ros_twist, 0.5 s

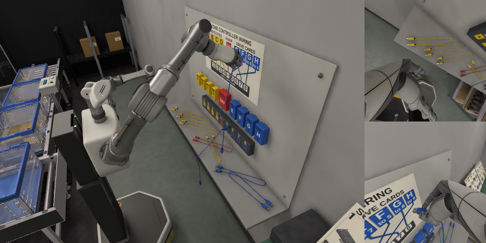R 690 -227 1439, 60 32 -73, 47 -88 1, 2, tips 16 38 134, 17 63 135, 7 48 68, -11 47 59. L 463 408 990, -24 -89 -38, -37 -28 89, 104, tips 9 10 133, 25 -112 135, 6 -113 135, -11 -113 131. Base. Camera 160 -1030 1856, 24 76 -60, 93 -37 -10

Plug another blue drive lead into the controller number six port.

right_twist: {linear: {x: 0.000, y: 0.000, z: 0.000}, angular: {x: 0.00, y: 0.00, z: 0.00}}
right_gripper: {position: 0.000}
right_thumb: {thumb_x: 0.000, thumb_y: 0.000, thumb_z: 0.000}
right_index: {index_x: 0.000, index_y: 0.000, index_z: 0.000}
right_middle: {middle_x: 0.000, middle_y: 0.000, middle_z: 0.000}
right_ring: {ring_x: 0.000, ring_y: 0.000, ring_z: 0.000}
left_twist: {linear: {x: 0.000, y: 0.000, z: 0.000}, angular: {x: 0.00, y: 0.00, z: 0.00}}
left_gripper: {position: 0.104}
left_thumb: {thumb_x: 0.000, thumb_y: 0.000, thumb_z: 0.000}
left_index: {index_x: 0.000, index_y: 0.000, index_z: 0.000}
left_middle: {middle_x: 0.000, middle_y: 0.000, middle_z: 0.000}
left_ring: {ring_x: 0.000, ring_y: 0.000, ring_z: 0.000}
cmd_vel: {linear: {x: 0.000, y: 0.000}, angular: {z: 0.000}}
